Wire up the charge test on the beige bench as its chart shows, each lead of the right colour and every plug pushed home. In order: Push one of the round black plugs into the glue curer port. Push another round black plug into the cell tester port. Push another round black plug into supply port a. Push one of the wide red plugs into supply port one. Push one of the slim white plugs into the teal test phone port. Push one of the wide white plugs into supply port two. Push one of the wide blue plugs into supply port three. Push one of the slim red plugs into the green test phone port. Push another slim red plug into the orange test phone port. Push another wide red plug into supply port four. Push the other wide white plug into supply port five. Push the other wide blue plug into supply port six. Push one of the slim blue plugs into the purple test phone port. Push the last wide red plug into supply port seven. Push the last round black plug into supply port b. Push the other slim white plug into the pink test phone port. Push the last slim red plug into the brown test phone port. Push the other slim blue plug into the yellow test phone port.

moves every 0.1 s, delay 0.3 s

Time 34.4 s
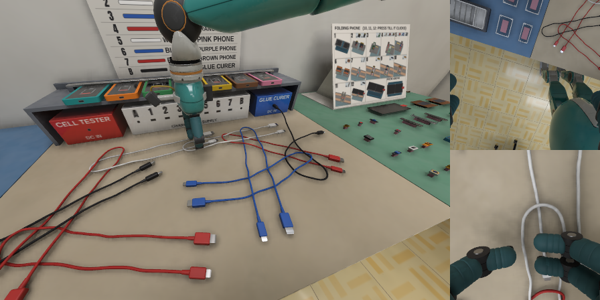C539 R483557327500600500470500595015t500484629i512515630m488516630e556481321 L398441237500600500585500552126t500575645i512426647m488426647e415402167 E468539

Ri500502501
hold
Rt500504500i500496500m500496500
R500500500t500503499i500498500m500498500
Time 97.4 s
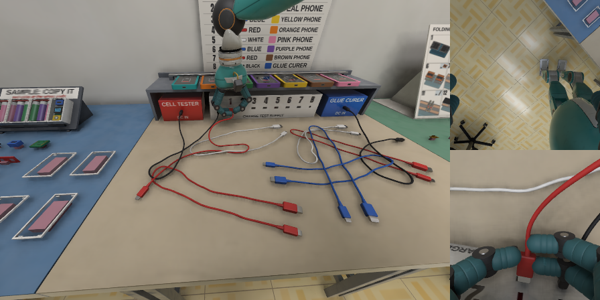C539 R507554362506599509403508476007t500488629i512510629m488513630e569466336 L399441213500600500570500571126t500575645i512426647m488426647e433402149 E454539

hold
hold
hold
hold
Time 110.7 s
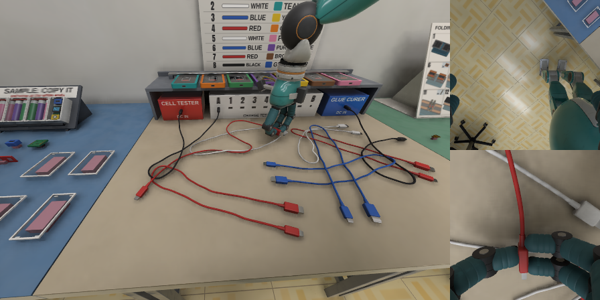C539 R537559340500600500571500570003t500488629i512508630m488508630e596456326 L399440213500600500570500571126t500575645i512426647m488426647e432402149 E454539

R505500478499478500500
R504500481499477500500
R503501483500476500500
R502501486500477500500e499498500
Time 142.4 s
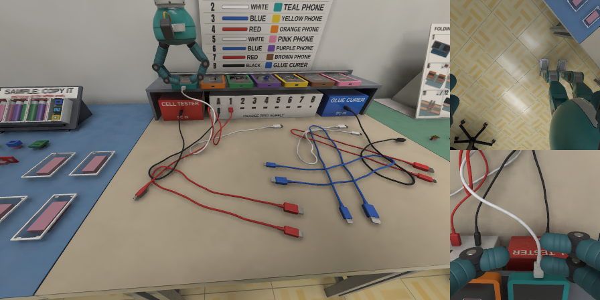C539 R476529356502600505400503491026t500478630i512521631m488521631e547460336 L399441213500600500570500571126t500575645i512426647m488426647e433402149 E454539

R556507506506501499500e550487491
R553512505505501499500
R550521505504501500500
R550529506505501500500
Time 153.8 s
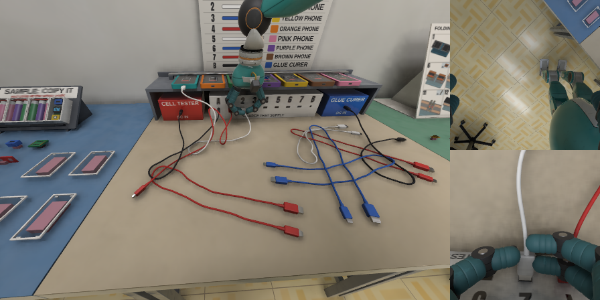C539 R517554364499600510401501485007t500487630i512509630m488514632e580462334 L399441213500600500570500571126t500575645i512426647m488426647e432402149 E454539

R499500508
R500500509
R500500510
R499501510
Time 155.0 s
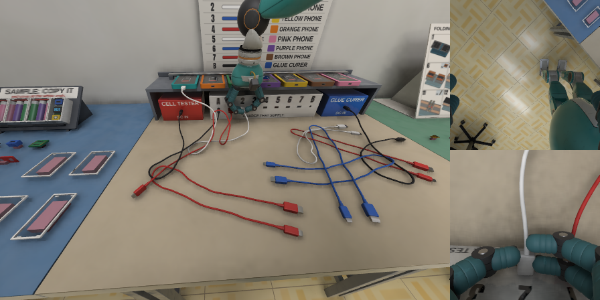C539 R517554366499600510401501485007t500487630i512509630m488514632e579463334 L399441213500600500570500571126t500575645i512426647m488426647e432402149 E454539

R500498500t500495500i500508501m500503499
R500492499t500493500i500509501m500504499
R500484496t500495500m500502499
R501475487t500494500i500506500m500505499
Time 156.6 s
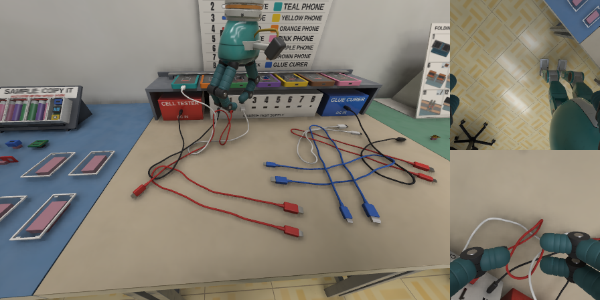C539 R505535330497600503434501424025t500478629i512521630m488520630e580454333 L399441213500600500570500571126t500575645i512426647m488426647e432402149 E454539

R487517471499477499500
R491513478499483499500
R494509486500489499500
R497504493500495500500
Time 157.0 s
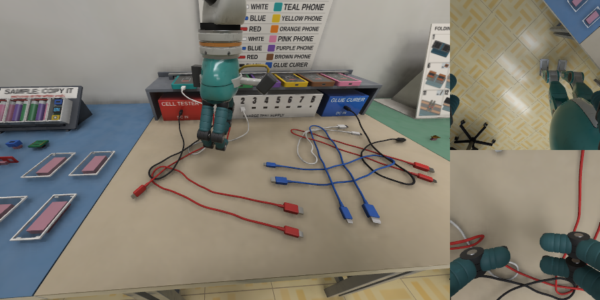C539 R498545312499600501476501403025t500478629i512521630m488520630e567462336 L399441213500600500570500571126t500575645i512426647m488426647e433402149 E454539

R499501498
hold
hold
B496498499
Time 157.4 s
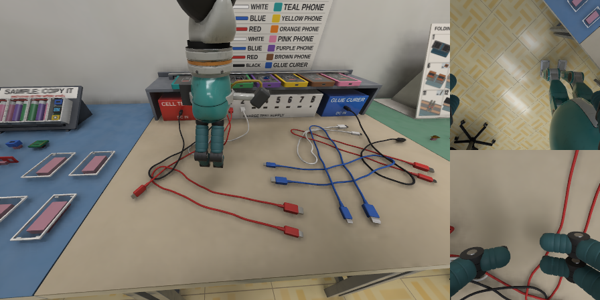C539 R495549307500600500490500401025t500478629i512521630m488520630e560466337 L399441213500600500570500571126t500575645i512426647m488426647e433402149 E454539

B487492497
B474483495
B463476493
B457472492
B457473492
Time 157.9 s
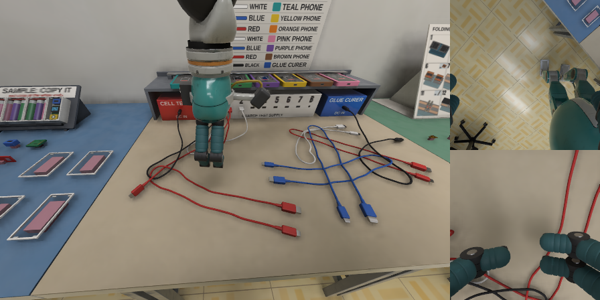C540 R496549307500600500490500401025t500478629i512521630m488520630e561466337 L399441213500600500570500571126t500575645i512426647m488426647e434402148 E454539

B464477493
B476485495
B489493498
hold
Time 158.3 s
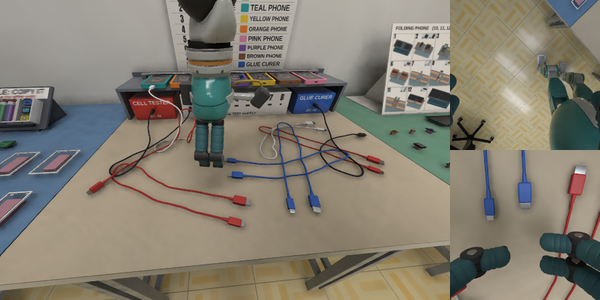C539 R495549307500600500490500401025t500478629i512521630m488520630e560466337 L399441213500600500570500571126t500575645i512426647m488426647e432402149 E454539

hold
hold
hold
hold
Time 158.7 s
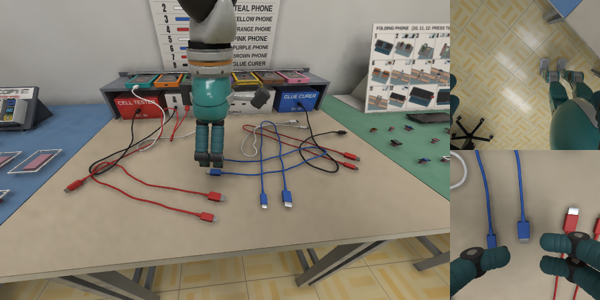C539 R495549307500600500490500401025t500478629i512521630m488520630e560466337 L399441213500600500570500571126t500575645i512426647m488426647e432402149 E454539

hold
hold
R502509500500499500500
R506518500500498500500
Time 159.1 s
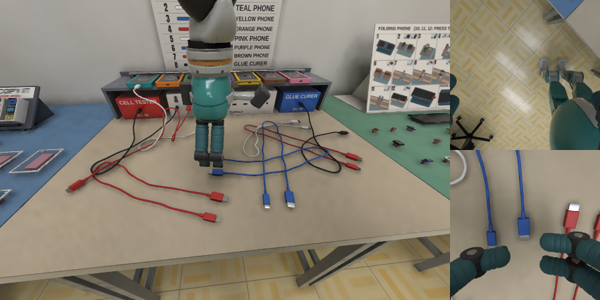C539 R495549307500600500490500401025t500478629i512521630m488520630e560466337 L399441213500600500570500571126t500575645i512426647m488426647e432402149 E454539

R509527500500497500500
R509531500500497500500
R506527499
R502519500
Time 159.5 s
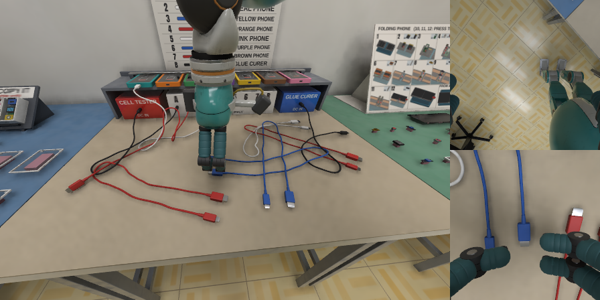C539 R497553307500600500491500400025t500478629i512521630m488520630e561468337 L399441213500600500570500571126t500575645i512426647m488426647e433402149 E454539

R500509500
hold
hold
Rt500505501i500496501m500497501
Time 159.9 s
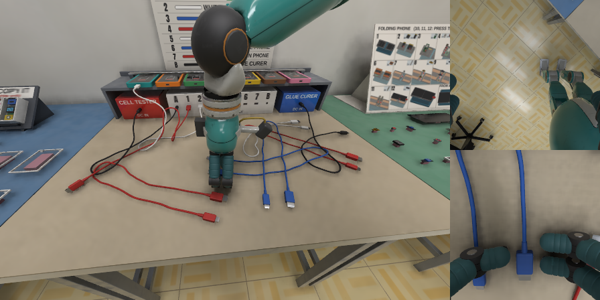C539 R499564307500600500494500400025t500478629i512521630m488520630e561475336 L399441213500600500570500571126t500575645i512426647m488426647e433402148 E454539

Rm500496501
Rt500504500i500496500
Rt500505497i500496498m500496498
Rt500510494i500492496m500492496
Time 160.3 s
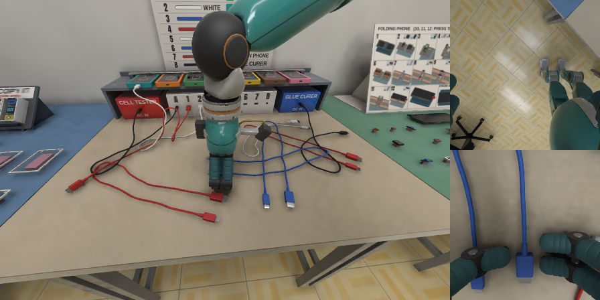C539 R499564307500600500494500400022t500480629i512519630m488519630e561475336 L399441213500600500570500571126t500575645i512426647m488426647e433402149 E454539

Rt500511494i500492496m500491496
Rt500506497i500496498m500495498
Rt500510495i500494497m500490496
Rt500512493i500491496m500488495
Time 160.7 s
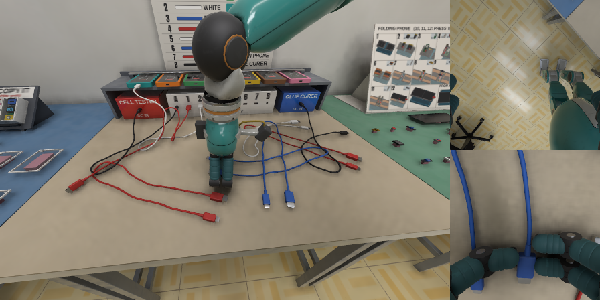C539 R499564307500600500494500400010t500487627i512513628m488515629e561475336 L399441213500600500570500571126t500575645i512426647m488426647e433402149 E454539

Rt500513492m500487494
Rt500514492i500490496m500486494
R500498500
R500494500t500514491m500485493
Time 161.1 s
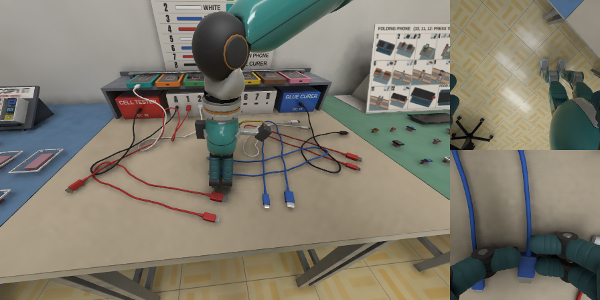C539 R499564307500600500494500400008t500488628i512511628m488515629e561475336 L399441213500600500570500571126t500575645i512426647m488426647e433402149 E454539

R500489500t500515491i500490495
R500483500
R500481500
R500481500
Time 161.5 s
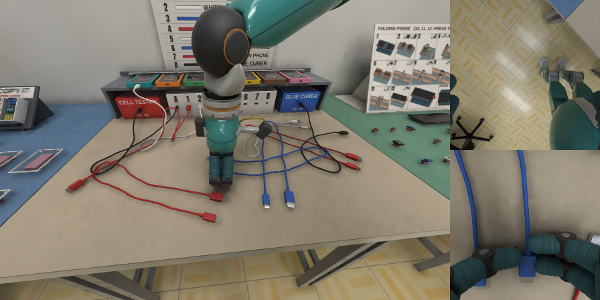C539 R499562307500600500494500400008t500488628i512511629m488515630e561474336 L399441213500600500570500571126t500575645i512426647m488426647e433402149 E454539

R500483500
R500487500
R500492500
hold
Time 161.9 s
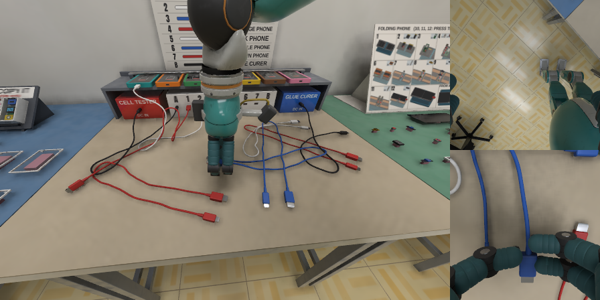C539 R499554307500600500494500400007t500489628i512511629m488516631e563470337 L399441213500600500570500571126t500575645i512426647m488426647e433402149 E454539

hold
hold
hold
R499499507500505500500
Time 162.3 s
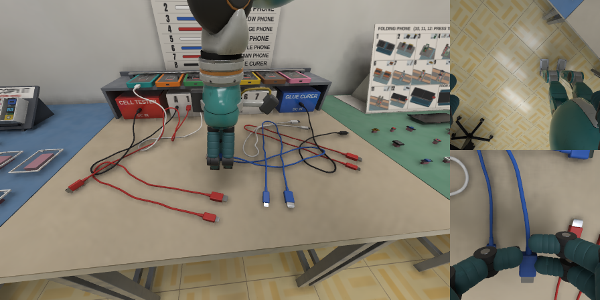C539 R499551307500600500494500400007t500489628i512511629m488516631e563468337 L399441213500600500570500571126t500575645i512426647m488426647e433402149 E454539

R498498515499512500500
R496496526499521500500
R495495535500529500500
R493494543500535501500e506492499
R492493548500539501500
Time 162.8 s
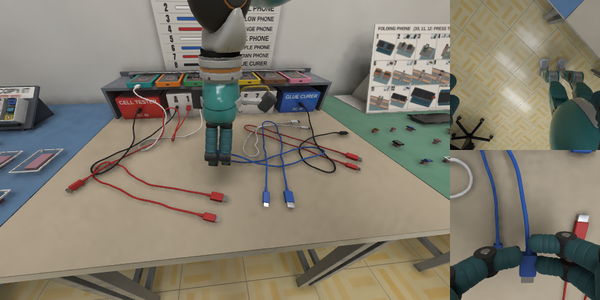C539 R499551310500600500485500401007t500489628i512511629m488516631e564467337 L399441213500600500570500571126t500575645i512426647m488426647e433402149 E454539

R492492550500541501500i500489494m500483492
R493493549500540501500
R493494545500536501500
R494496539500531500500
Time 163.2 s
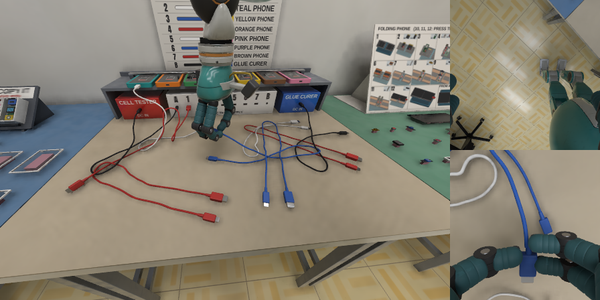C539 R496548328499600499439499421007t500489629i512511629m488516631e567465336 L399441213500600500570500571126t500575645i512426647m488426647e433402148 E454539

R495502537501525500500
R495508537501519501500t500515489i500488493m500483491
R495514534500511501500
R496517530
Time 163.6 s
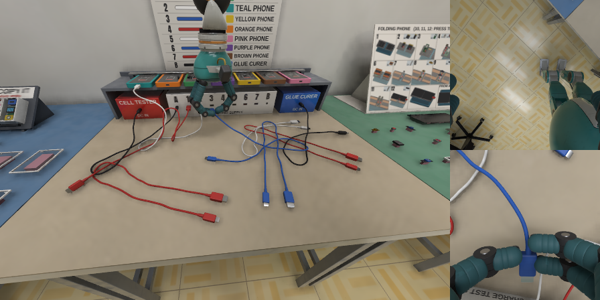C539 R493546347498600499406498465007t500489629i512511630m488515631e566465336 L399441213500600500570500571126t500575645i512426647m488426647e433402149 E454539

R498515522
R499511513
R499505506501500500500
hold
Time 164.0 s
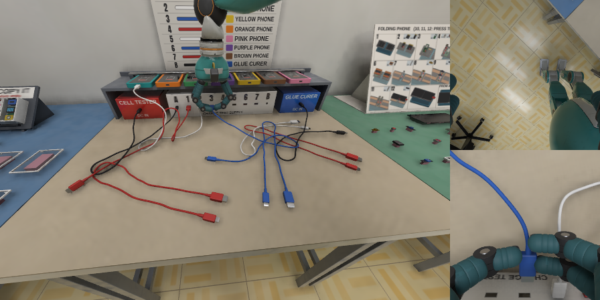C539 R492551362497600500402497483007t500489629i512511630m488515631e560470337 L399441213500600500570500571126t500575645i512426647m488426647e433402148 E454539

hold
L500500500
R500500501
R500500503e497497501
